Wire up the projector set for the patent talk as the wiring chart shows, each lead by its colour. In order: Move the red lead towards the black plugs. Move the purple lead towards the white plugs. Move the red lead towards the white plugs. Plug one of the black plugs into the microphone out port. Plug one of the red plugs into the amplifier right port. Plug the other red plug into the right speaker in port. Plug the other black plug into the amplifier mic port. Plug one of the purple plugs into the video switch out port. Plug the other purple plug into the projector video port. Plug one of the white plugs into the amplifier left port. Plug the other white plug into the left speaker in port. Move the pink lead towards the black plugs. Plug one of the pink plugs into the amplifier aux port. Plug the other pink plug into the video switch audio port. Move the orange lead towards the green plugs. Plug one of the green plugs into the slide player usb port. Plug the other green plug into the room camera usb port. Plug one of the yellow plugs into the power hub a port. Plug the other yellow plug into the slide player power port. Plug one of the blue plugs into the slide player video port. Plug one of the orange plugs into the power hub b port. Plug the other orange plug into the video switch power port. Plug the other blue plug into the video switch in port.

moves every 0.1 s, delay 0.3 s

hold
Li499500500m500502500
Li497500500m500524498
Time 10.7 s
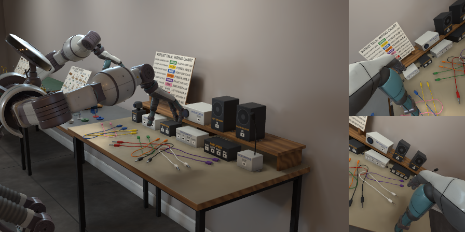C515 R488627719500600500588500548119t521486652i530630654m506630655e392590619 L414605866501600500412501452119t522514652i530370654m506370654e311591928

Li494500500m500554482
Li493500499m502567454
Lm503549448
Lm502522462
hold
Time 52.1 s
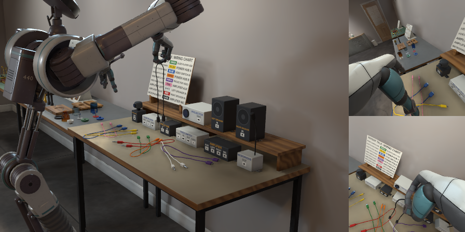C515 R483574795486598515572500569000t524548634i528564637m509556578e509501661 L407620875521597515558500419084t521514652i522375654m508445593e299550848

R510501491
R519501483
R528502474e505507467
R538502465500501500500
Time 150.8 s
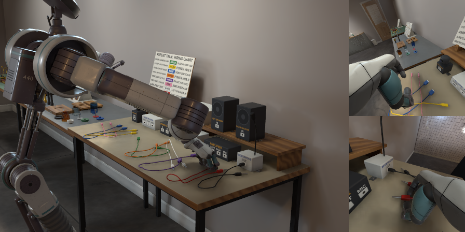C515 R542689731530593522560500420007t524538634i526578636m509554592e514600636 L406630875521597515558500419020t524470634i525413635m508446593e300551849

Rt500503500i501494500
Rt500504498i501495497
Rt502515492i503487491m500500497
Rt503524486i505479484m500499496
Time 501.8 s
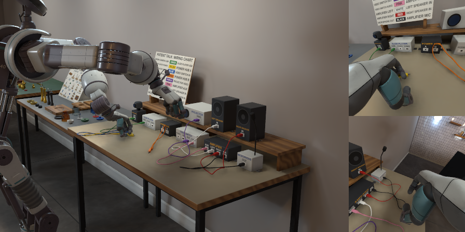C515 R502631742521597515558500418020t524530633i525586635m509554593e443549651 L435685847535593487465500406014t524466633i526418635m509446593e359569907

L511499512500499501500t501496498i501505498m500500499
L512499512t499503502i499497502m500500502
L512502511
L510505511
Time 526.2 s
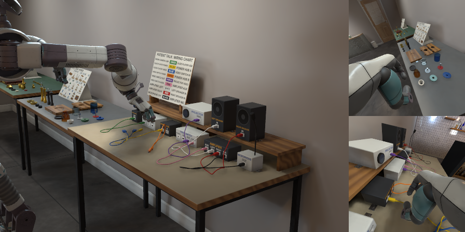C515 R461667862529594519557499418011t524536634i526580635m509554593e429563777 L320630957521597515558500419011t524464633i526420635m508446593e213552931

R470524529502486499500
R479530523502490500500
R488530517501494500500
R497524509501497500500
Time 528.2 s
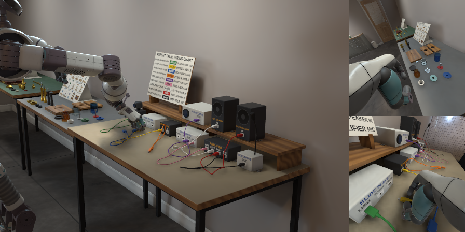C515 R448689883528593525567500426011t524536633i526580635m509554593e418581793 L320630958521597515558500419011t524464633i526420635m508446593e213552931

Rt499500500
hold
Rt499500499i500498499m500500499
Rt500503498i501495498m500500496
R501500500t500505498i501493497
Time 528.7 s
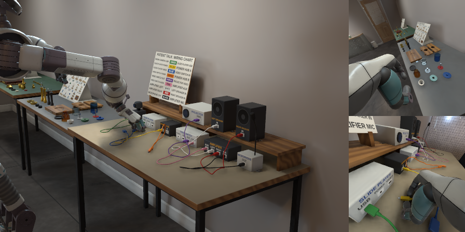C515 R448690883528593525567500426010t525537633i526580635m509554593e417582794 L320630958521597515558500419011t524464633i526420635m508446593e213552931

R501499500500499500500t499499501i500502501m500500501
R501497502t499497502
R500498501500499500500i499505502
hold
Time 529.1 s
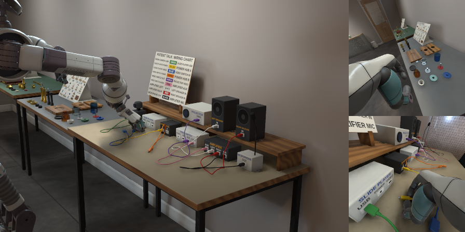C515 R448690883528593525567500426004t525540631i527575633m509554590e418582794 L320630958521597515558500419011t524464633i526420635m508446593e213552931

R500500500
R500500500
hold
R500500501500499500500
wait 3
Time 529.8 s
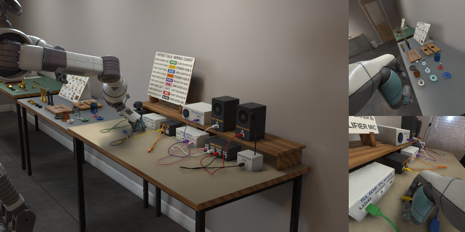C515 R448690883527593526568500427010t524536633i526580635m509554593e418582794 L320630958521597515558500419011t524464633i526420635m508446593e213552931

Rt500503500i500498500
Rt500506500i501495500
hold
Ri501495500
Ri500495500
Rt500502500i500495500
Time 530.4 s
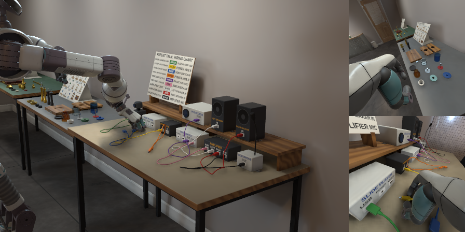C515 R448689884527593526569500427005t524540633i526577635m509554593e418582794 L320630958521597515558500419011t524464633i526420635m508446593e213552931

Rt500502500i500498500
Rt501505497i501494497m500500499
Rt502515491i503485491m500500496
Rt503524485i505477484
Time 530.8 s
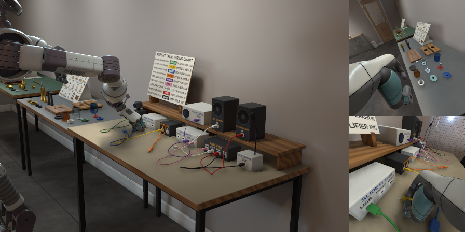C515 R448689884527593526569500427001t524542634i527572636m509554593e418582794 L320630958521597515558500419011t524464633i526420635m508446593e213552931

Rt503524485i505477484m500500496
Rt503526485i506475484m500500496
Ri505475483m500500496
Rm500500496
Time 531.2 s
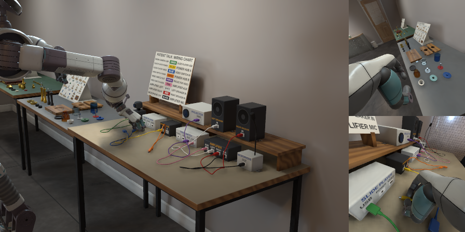C515 R448690884527593526569500427000t525544632i527571635m509554589e418582794 L320630958521597515558500419011t524464633i526420635m508446593e213552931

Rt503526484m500500496
hold
Ri505474482m500500496
hold
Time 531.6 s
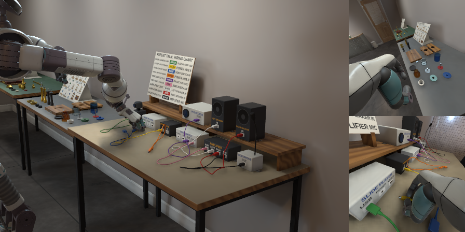C515 R448689884527593526569500427000t525544633i527571635m509554584e418582794 L320630958521597515558500419011t524464633i526420635m508446593e213552931

R500499500
R500495499m500501498
R499488499
R497479498501502501500
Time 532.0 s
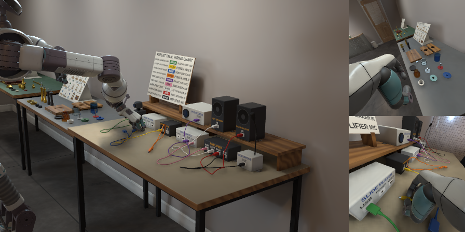C515 R448689884527593526569500427000t525544633i528571636m509554580e418581794 L320630958521597515558500419011t524464633i526420635m508446593e213552931

R493475498502505503500
R488479499503510506500
R484486501505516508500
R482494503507519509500
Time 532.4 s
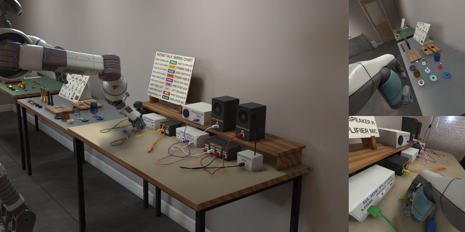C515 R447684883527593526567501426000t525544633i528571636m509555578e420577792 L320630958521597515558500419011t524464633i526420635m508446593e213552931

R485502504508519508500
R492510506507515507500
R498514507505511505500
R502512506503506502500
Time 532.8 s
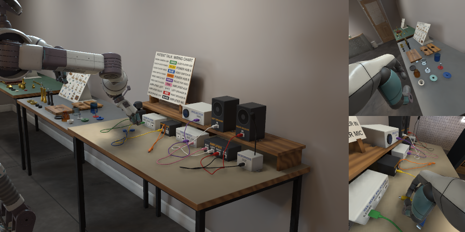C515 R441679884523593529549514414000t525544633i528571636m509555578e420579791 L320630958521597515558500419011t524464633i526420635m508446593e213552931

R503509504
R502505503
R501501502
hold
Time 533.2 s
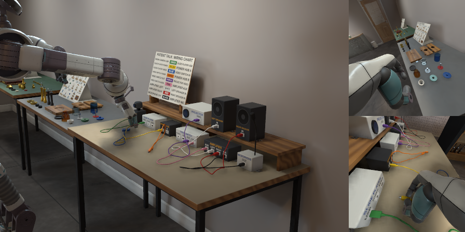C515 R440683886522592531536522409000t525544633i528571636m509555578e418583793 L320630958521597515558500419011t524464633i526420635m508446593e213552931

hold
hold
R502500501
R504500502500499501500
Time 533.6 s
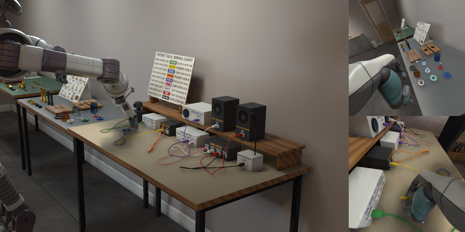C515 R441684887523592531537522410000t525544633i528571636m509555578e417584793 L320630958521597515558500419011t524464633i526420635m508446593e213552931

R508500505500497501500
R512500507500496502500
R515500510499495502500
R518500512499494502500
R519501513500495501500
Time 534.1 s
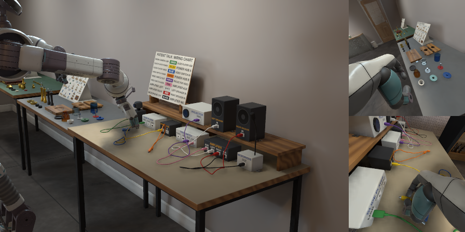C515 R443684888521592532539522410000t525544633i528571636m509555578e417584794 L320630958521597515558500419011t524464633i526420635m508446593e213552931

R519500513500497501500
R516500512
R513500510
R509501507
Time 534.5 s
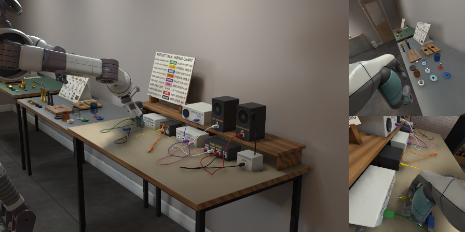C515 R450684893516593532544522413000t525544633i528571636m509555578e414584798 L320630958521597515558500419011t524464633i526420635m508446593e213552931

R506500504
hold
hold
hold
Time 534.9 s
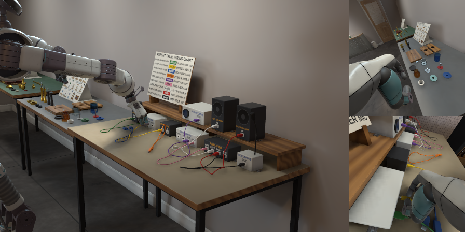C515 R454685896515594532544522413000t525544633i528571636m509555578e412585801 L320630958521597515558500419011t524464633i526420635m508446593e213552931

hold
hold
R501500501
R503500503500501500500
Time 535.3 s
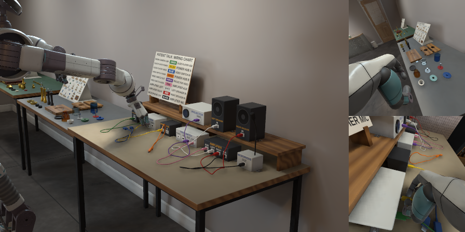C515 R455684897516593532544522413000t524545633i528571636m509555578e412585801 L320630958521597515558500419011t524464633i526420635m508446593e213552931

R504500504
R505501504
R506501504
R506501504
R505500504
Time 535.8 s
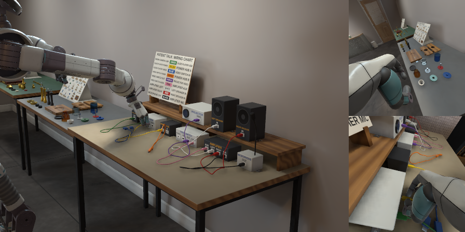C515 R455684897516593532544522413000t524545633i528571636m509555578e411586802 L319630958521597515558500419011t524464633i526420635m508446593e213552931

R504500503
R502500501
R501500500t506524486i505474481
R499500499
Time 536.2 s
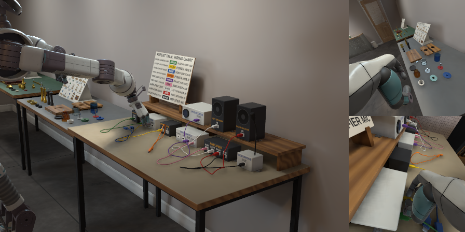C515 R457684898516593532544522413000t522545633i528571636m509555578e410586803 L319630958521597515558500419011t524464633i526420635m508446593e213552931

hold
R499500500500500500500
hold
hold
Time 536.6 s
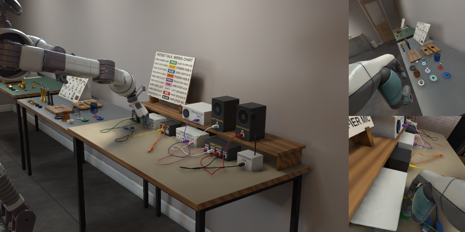C515 R456684898516593532544523413000t523545633i528571636m509555578e410586803 L320630958521597515558500419011t524464633i526420635m508446593e213552931

Rt505520489i504478485
Rt502508496i501491495
Rt500499500i500500501
Ri500501500
R500500500
Rt500499500i500501499
Rt500497500i500502500
Rt500494500i499506499m500499504
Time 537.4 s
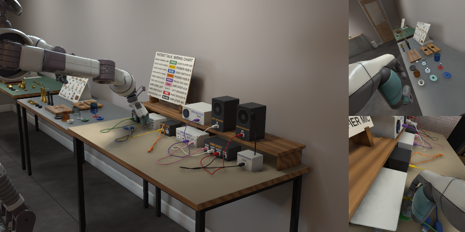C515 R456684898516593532544523413000t523543633i528573636m509555578e410586803 L320630958521597515558500419011t524464633i526420635m508446593e213552931

Rt501494500i499507499m500499508
Rt501498500i499504499m500499511
Ri499500500
Rm500500506
hold
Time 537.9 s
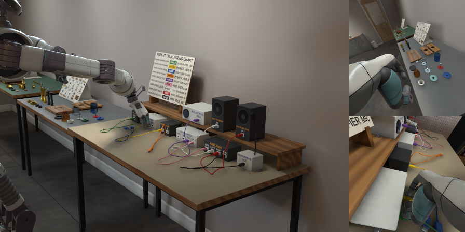C515 R456685898516593532544523413008t523538633i527579635m509554584e410586803 L320630958521597515558500419011t524464633i526420635m508446593e213552931

R498496499m500500503
R496490497
R491481492
R484474488
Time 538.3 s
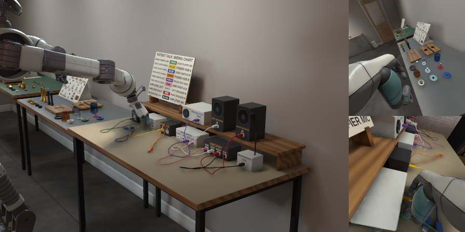C515 R456684898516593532544522413007t524539633i526578635m509554592e411586803 L320630958521597515558500419011t524464633i526420635m508446593e213552931

R476468482499497500500
R471468478499492500500
R475473479497483500500
R484480484496474500500
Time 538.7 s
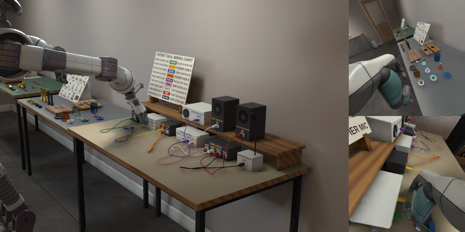C515 R452676894517593532544522413007t524539633i526578635m509554593e417578795 L320630958521597515558500419011t524464633i526420635m508446593e213552931

R491486489495469500500
R494491491496468499500
R495494492496467499500
R495495492496467498500
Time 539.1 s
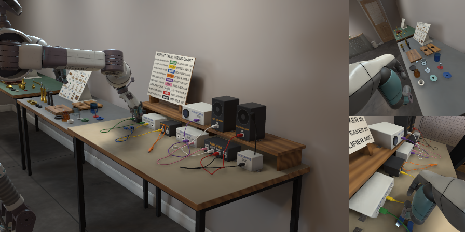C515 R443666887509594532566519427007t524539633i526578635m509554593e425568784 L320630958521597515558500419011t524464633i526420635m508446593e213552931

R495497492497467497500
R495499492498467497500
R496502492498467497500e509486474
R497504493499467496500e508487475
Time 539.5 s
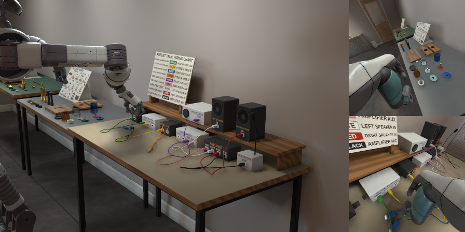C515 R440664883498596528592513462007t524539633i526578635m509554593e430562774 L320630958521597515558500419011t524464633i526420635m508446593e213552931

R496509493499467496500
R497513494500467496500
R499516495500468497500
R499521496501469497500
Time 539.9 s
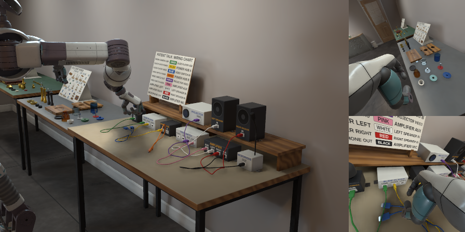C515 R438665880492597522600507507007t524539633i526578635m509554593e433557764 L320630958521597515558500419011t524464633i526420635m508446593e213552931

R499526498501475497500
R497529501501482498500
R497524504501491499500e499514504
R498518503501497500500e498511505
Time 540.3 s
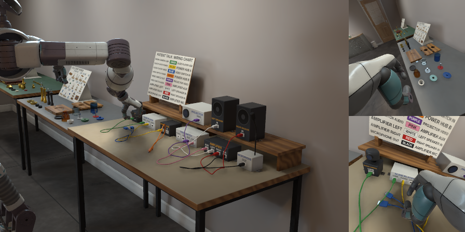C515 R437672878488598517587502549007t524539633i526578635m509554593e435559758 L320630958521597515558500419011t524464633i526420635m508446593e213552931

R498510502
hold
hold
hold
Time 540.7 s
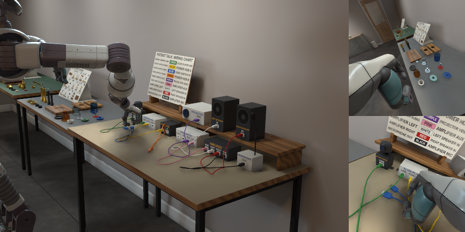C515 R435681879488598516581501559007t524539633i526578635m509554593e434564760 L320630958521597515558500419011t524464633i526420635m508446593e213552931

hold
R499501502
R497503505
R495506510
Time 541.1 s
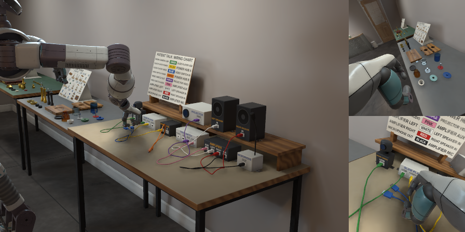C515 R435681879488598517581500559007t524539633i526578635m509554593e434564760 L320630958521597515558500419011t524464633i526420635m508446593e213552931

R493510513
R493514511
R495516508
R498514503
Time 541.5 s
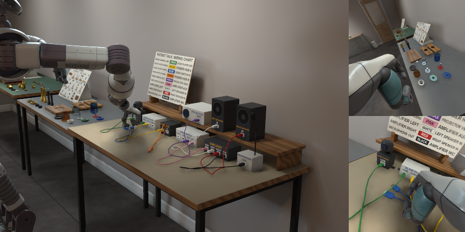C515 R434683881487598517581500558007t524539633i526578635m509554593e433566763 L320630958521597515558500419011t524464633i526420635m508446593e213552931

R500510501
hold
R500502500
hold
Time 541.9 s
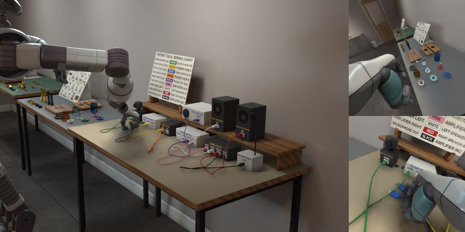C515 R432689884487598517581501558007t524539633i526578635m509554593e432571766 L320630958521597515558500419011t524464633i526420635m508446593e213552931

hold
hold
Rt500503500i500497500
Rt501504500i501495500
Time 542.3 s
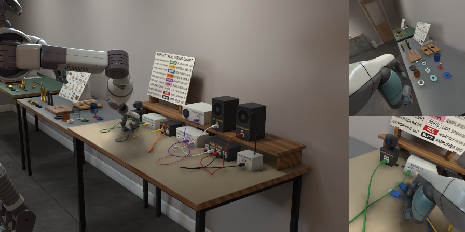C515 R433689884488598517581500558007t524539633i526578635m509554593e432571766 L320630958521597515558500419011t524464633i526420635m508446593e213552931

hold
Rt500503500i500495500
Rt500503500i500495500
Ri501495500
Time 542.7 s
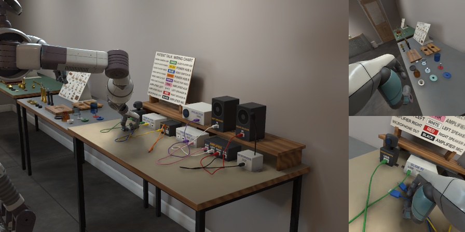C515 R433689884488598517581500558002t524541633i527575635m509554593e432571766 L320630958521597515558500419011t524464633i526420635m508446593e213552931

Rt500503500i501495500
Rt500503500i501495500
Rt500504500i500495500
Rt500504500i500495499
